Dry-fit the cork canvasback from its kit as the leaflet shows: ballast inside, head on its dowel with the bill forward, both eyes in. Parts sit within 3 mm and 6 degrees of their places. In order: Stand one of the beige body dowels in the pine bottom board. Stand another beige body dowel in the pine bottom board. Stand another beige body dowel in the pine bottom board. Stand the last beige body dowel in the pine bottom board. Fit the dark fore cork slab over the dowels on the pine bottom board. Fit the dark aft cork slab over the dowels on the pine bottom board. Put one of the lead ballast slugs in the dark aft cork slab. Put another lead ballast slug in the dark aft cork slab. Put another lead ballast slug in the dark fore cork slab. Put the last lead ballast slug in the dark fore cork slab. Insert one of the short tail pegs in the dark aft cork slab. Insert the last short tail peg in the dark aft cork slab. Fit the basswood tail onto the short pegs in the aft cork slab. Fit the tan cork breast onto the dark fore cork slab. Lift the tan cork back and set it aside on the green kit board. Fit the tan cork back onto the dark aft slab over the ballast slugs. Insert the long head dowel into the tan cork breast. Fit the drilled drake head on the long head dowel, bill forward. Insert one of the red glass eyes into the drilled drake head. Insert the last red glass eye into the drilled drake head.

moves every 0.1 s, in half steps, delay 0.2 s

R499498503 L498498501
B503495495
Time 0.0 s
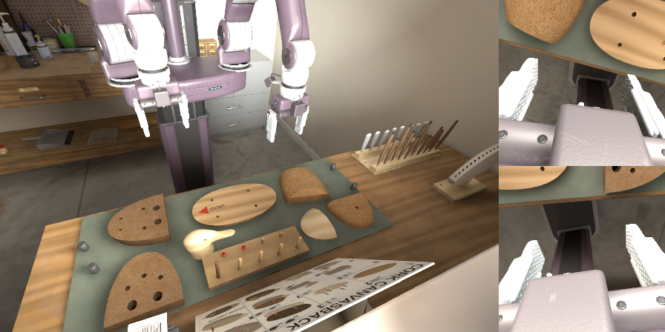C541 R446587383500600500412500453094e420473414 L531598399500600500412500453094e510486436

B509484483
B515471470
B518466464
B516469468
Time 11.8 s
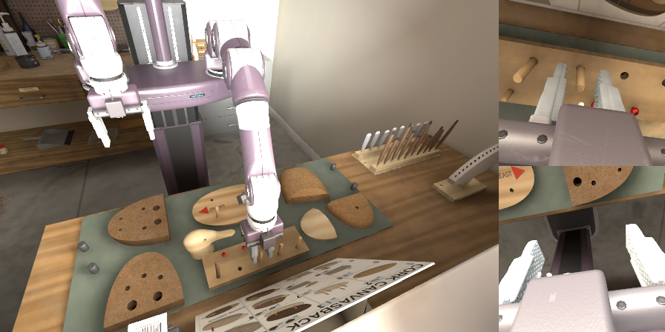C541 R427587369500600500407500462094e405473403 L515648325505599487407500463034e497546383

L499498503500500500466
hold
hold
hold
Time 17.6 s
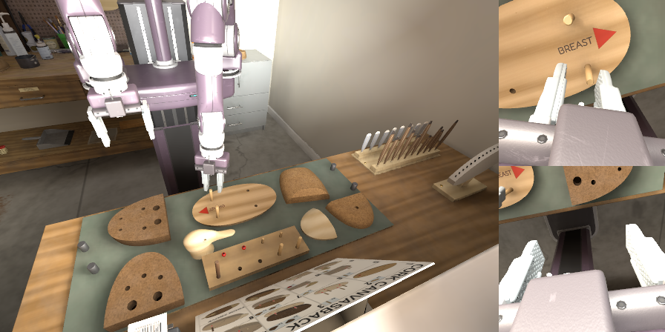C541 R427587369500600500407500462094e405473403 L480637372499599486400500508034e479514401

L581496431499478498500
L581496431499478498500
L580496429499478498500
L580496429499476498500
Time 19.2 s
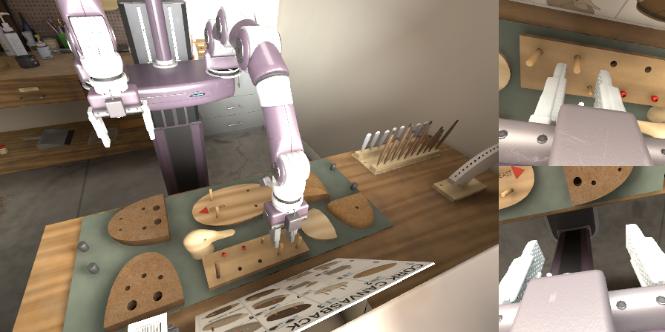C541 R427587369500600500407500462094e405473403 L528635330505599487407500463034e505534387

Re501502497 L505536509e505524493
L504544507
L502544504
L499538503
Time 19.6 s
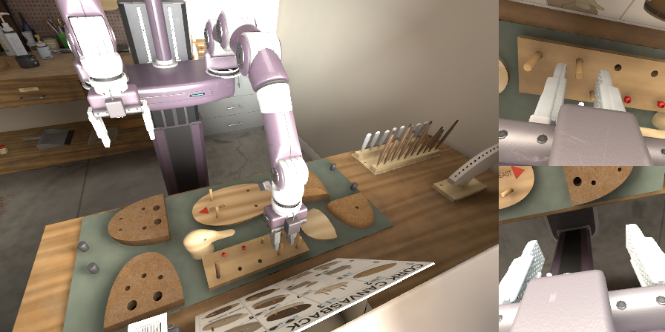C541 R427587369500600500407500462094e405473403 L529642330505599487407500463034e506539386

L499530503
L498516501
hold
hold
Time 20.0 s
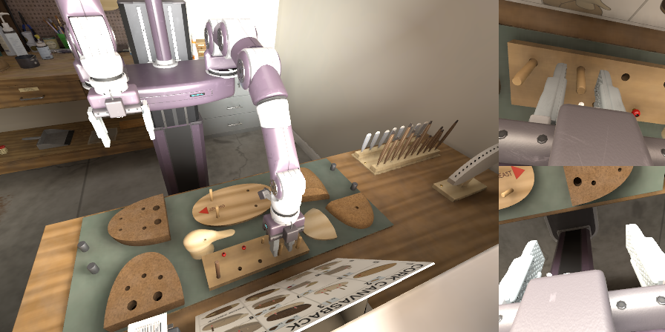C541 R427587369500600500407500462094e405473403 L529648331505599487407500463034e506545386

L499498503500500500466
hold
hold
hold
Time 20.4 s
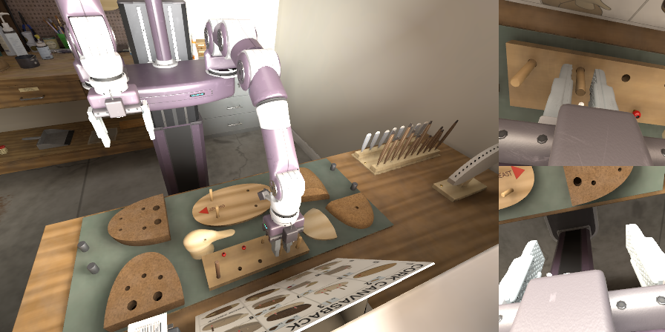C541 R427587369500600500407500462094e405473403 L529649331505599487407500463009e506545386

hold
hold
L499478503
L498458508
L489456533
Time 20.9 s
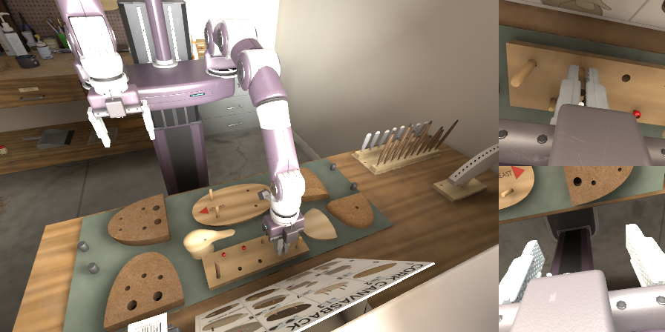C541 R427587369500600500407500462094e405473403 L529647331505599487407500463009e506544386

L477470567
L467480591
L463486604
L463490609
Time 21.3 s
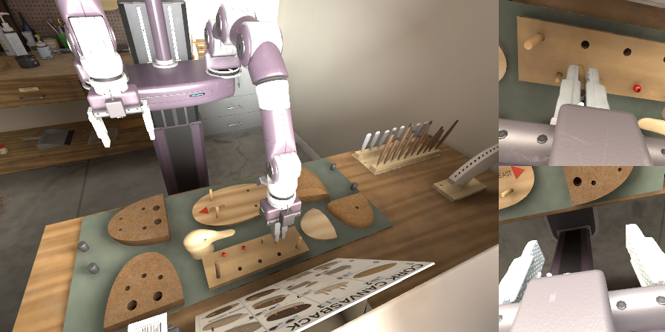C541 R427587369500600500407500462094e405473403 L525640342506599486407500463009e505528389

L463492609
L464494606
L466496600
L476510572501500502500
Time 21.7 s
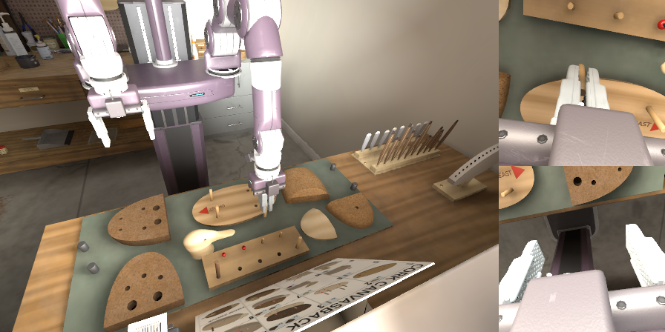C541 R427587369500600500407500462094e405473403 L517639364506599486407500463009e503517395

L484522543
L493516517
hold
L499500503
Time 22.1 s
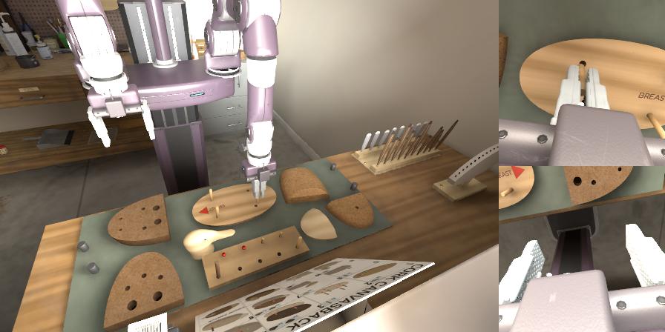C541 R427587369500600500407500462094e405473403 L513642375505599487407500463009e503517397

hold
hold
L496506500
L495516498
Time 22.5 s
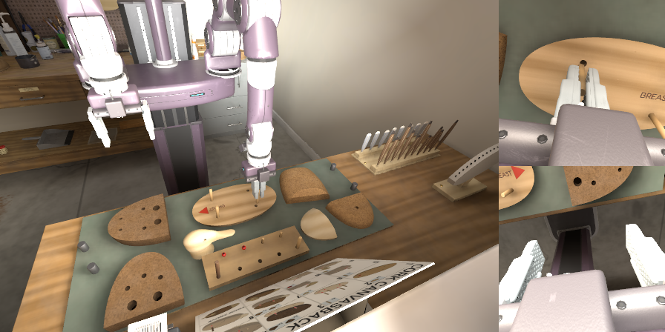C541 R427587369500600500407500462094e405473403 L513642375505599487407500463009e503517397

L496520500
L496516500
L496514502
L499514503
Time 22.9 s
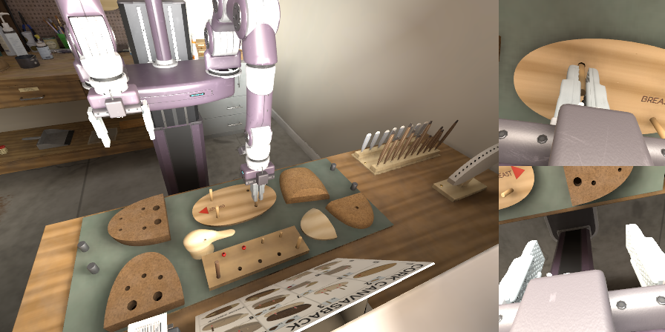C541 R427587369500600500407500462094e405473403 L512646374505599487407500463009e503521395

L499514503
L498512501
L498506501
hold
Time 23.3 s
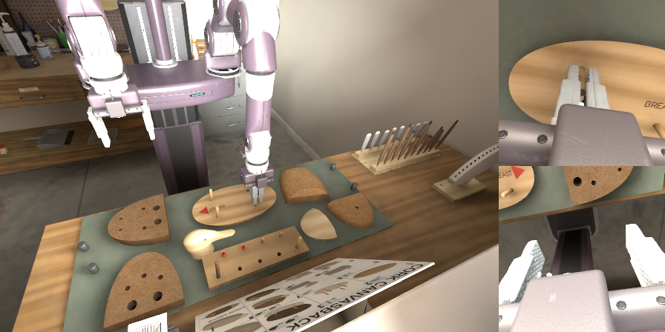C541 R427587369500600500407500462094e405473403 L512649374505599487407500463009e503524395

hold
L498504501500500500514
hold
hold
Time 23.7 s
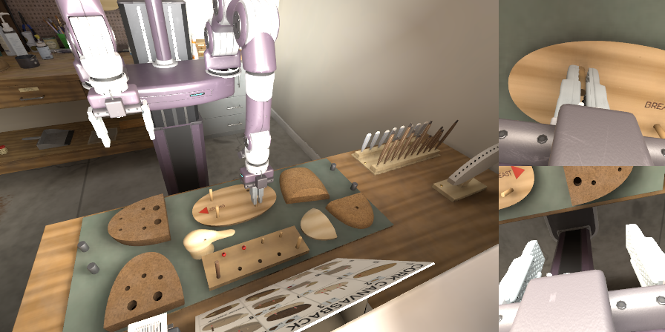C541 R427587369500600500407500462094e405473403 L512649375505599487407500463023e503524394

hold
L499496503
hold
hold
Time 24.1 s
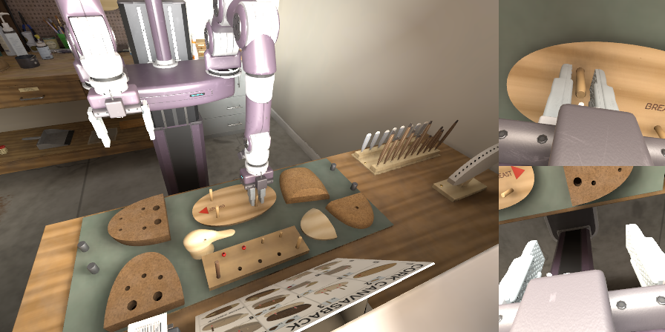C541 R427587369500600500407500462094e405473403 L512649374505599487407500463023e503524394

hold
L501478502
L501456502
L502446499
L507448492500500500511
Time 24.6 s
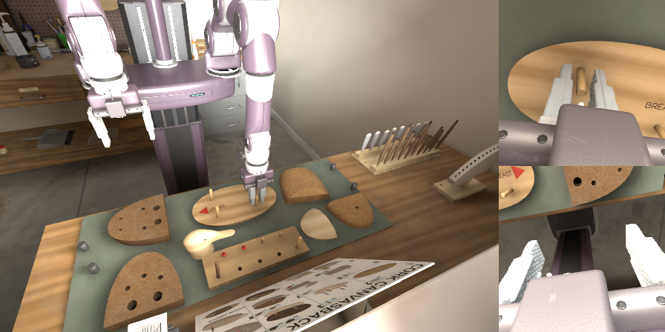C541 R427587369500600500407500462094e405473403 L512646374505599487407500463023e503520396

L525464466
L545480439
L557490426
L562492421
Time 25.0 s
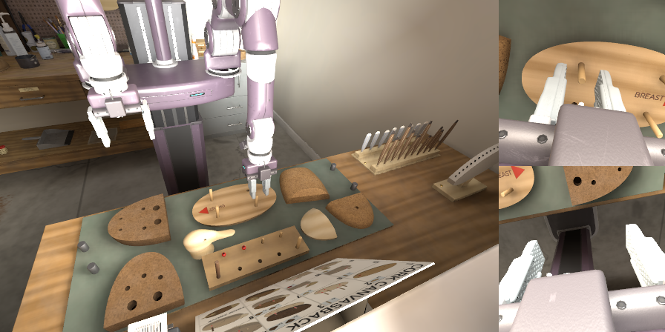C541 R427587369500600500407500462094e405473403 L516637370506599487407500463034e504515397

L564494420
L562494421
L560492422
L556492427
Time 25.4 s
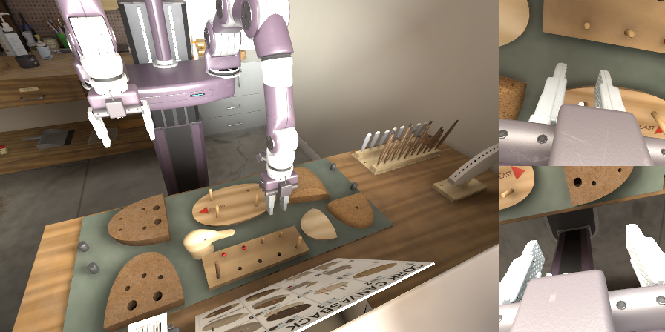C541 R427587369500600500407500462094e405473403 L529636352505599487407500464034e510523394

L545494441499500498500
L532496458
L517498477
hold
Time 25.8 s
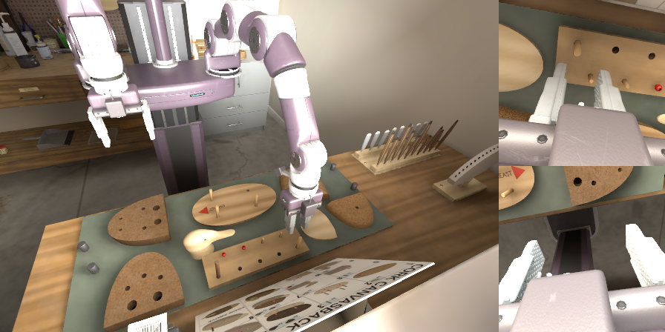C541 R427587369500600500407500462094e405473403 L541635338505599488407500464034e513533391

hold
hold
hold
hold
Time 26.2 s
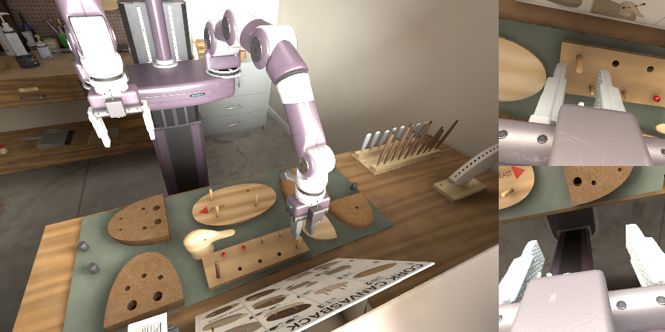C541 R427587369500600500407500462094e405473403 L542635336505599487407500464034e513534391

L500498500
L499498498
hold
hold
hold
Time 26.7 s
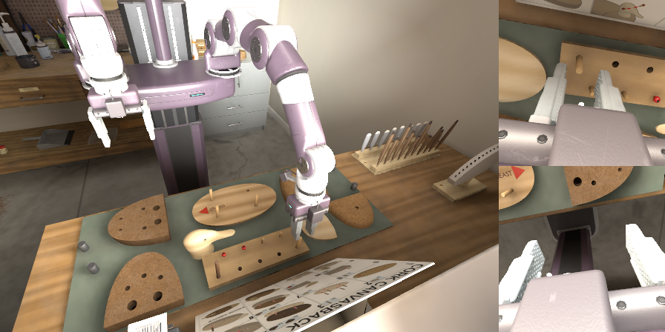C541 R427587369500600500407500462094e405473403 L542635336505599487407500464034e513534391

L501518506
L502538508
L501546506500498500500
L499540503
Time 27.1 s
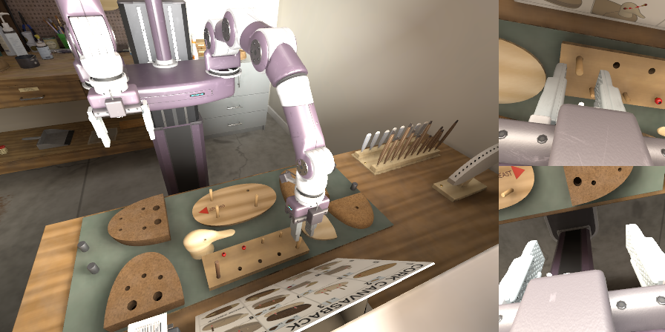C541 R427587369500600500407500462094e405473403 L542639337505599487407500464034e514538390

L499536503500500500500
L499528503
L499516503
L498504501
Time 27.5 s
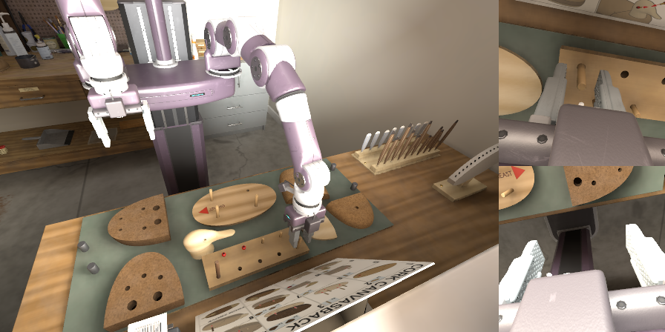C541 R427587369500600500407500462094e405473403 L543648337505599488407500463034e514545390

hold
L498496501500500500466
hold
hold
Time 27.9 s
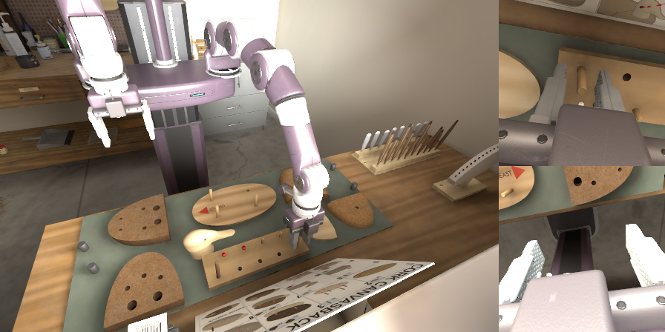C541 R427587369500600500407500462094e405473403 L542648337505599487407500463033e514546390

hold
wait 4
L497498504
hold
hold
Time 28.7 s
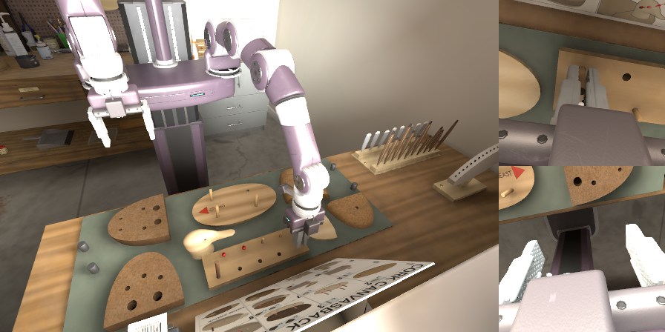C541 R427587369500600500407500462094e405473403 L542648337505599487407500463009e514546390

hold
L499476503
L495456507
L480446531
L463450557
